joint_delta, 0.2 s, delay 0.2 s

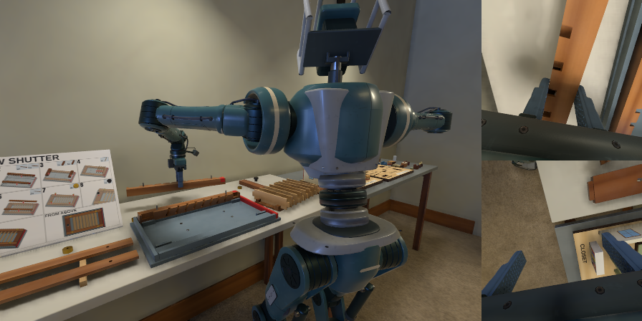R joints 74 88 -76 126 -91 89 -71, 329 -373 158, 0 0 -100, 95 32 0, 110. L joints 98 61 -116 82 -83 72 115, 493 419 95, 0 0 -100, -99 -11 0, 36. Torso joints 422. Base. Camera -520 465 388, 93 -31 -19, -32 -95 0

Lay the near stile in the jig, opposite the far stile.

R500500500499500499499500 L501500500500500501500464 B501482500
